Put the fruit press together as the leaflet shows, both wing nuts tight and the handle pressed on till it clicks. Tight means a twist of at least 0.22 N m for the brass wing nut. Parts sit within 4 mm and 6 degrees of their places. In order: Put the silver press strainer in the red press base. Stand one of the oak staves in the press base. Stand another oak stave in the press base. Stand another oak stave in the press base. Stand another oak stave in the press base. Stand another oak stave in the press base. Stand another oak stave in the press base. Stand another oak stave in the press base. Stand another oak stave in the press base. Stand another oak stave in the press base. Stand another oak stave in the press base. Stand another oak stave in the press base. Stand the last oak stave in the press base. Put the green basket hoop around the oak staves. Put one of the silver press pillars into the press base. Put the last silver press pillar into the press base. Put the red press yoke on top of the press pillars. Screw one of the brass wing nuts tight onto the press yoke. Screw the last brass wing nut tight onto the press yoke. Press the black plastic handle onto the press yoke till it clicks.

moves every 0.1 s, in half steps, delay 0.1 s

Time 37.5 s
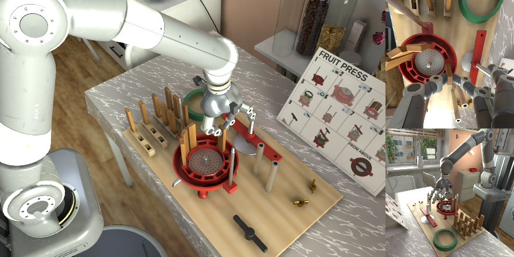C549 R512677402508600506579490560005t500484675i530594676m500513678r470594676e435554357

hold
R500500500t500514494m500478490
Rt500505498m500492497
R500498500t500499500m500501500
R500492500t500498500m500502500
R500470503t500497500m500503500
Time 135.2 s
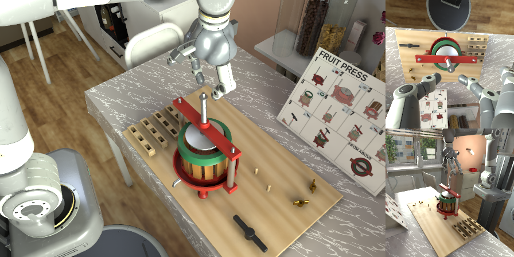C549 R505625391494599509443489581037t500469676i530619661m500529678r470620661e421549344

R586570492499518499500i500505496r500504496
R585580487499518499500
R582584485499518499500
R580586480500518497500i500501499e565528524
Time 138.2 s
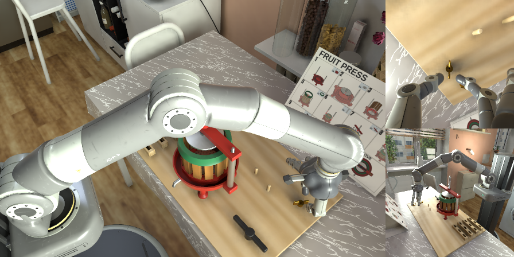C549 R575712360499600506497494600024t500475676i530624657m500523678r470624657e487599350

R500510500t500505500m500496500e499504507
R500506500500500497500t500505500m500496500
Rt500505500m500496500
Rt500505500m500496500
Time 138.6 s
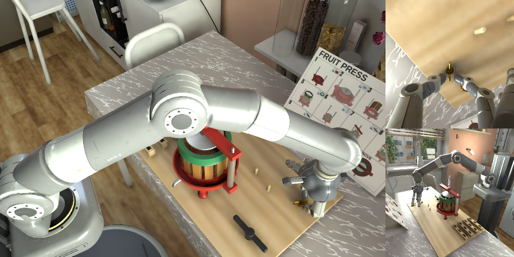C549 R575714360500600506496494600014t500481676i530624657m500519678r470624657e487599351

Rt500505500m500496500
Rt500505500m500496500
Rt500505500m500496500
Rt500505500m500496500
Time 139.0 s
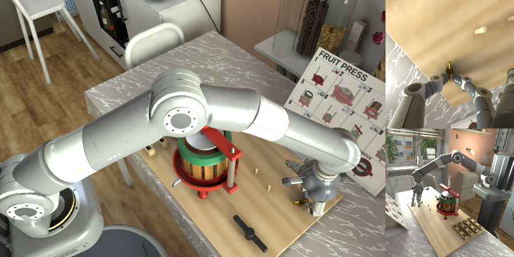C549 R575714360501600506496494600005t500486676i530624657m500514678r470624657e487599351

Rt500499500m500496500
Rt500505498i500498502m500492497r500498502
R499498501t500511495i500493506m500483492r500494505
R496474501t500517491m500476487r500493506
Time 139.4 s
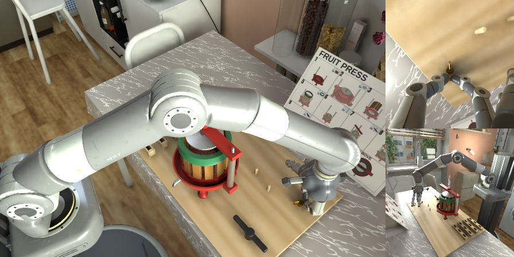C549 R575714360500600506496494600001t500487676i530624658m500512678r470624658e487599351

R490444502t500516492i500492506m500477488r500492506
R475414503t500517492i500492506m500476488r500492506
R456400505500500503500t500516493i500492506r500492506
R445394508i500492505r500492505
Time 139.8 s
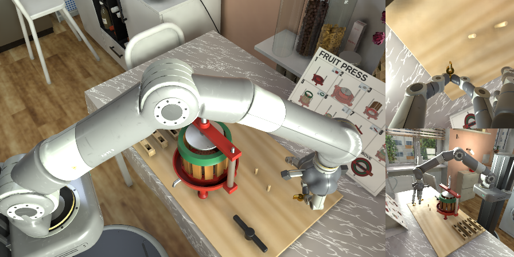C549 R571700360501600506496494600000t500489675i530614665m500511677r470614665e479587351

R438398509i500492505r500492505
R434402511500502503500i500492505r500492505
R431402511i500492505r500492505
R428404511501502504500i500492505r500492505
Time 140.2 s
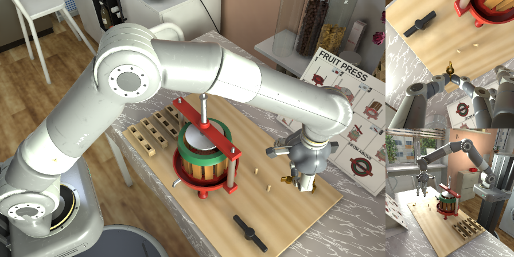C549 R557678363501600507497493600000t500489675i530605671m500511677r470605671e463569350

R425406511i500494503r500493504
R425408511
R422410511501502504500
R421414513i500498501
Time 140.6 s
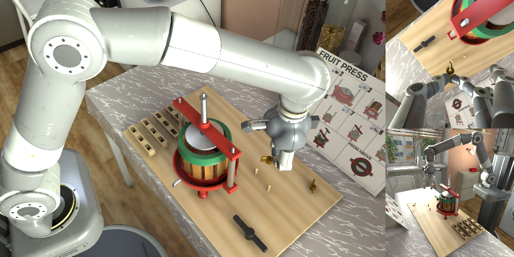C549 R540657365500600508498492600000t500489675i530598675m500511677r470598676e444557347

R422422511
R429446512499502504500
R442474508
R466506506
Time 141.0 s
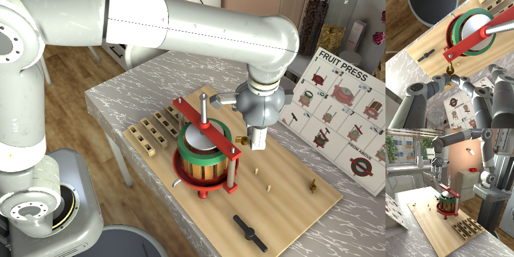C549 R524643368499600508500492600000t500489675i530596676m500511677r470597676e429551344

R486524503500500503500
R496520501
R500506500500500503500
hold
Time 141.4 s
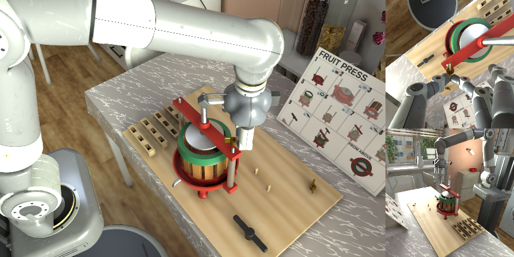C549 R521646368498600508500492600000t500489675i530596676m500511677r470597676e429551344

R500500500
hold
hold
hold
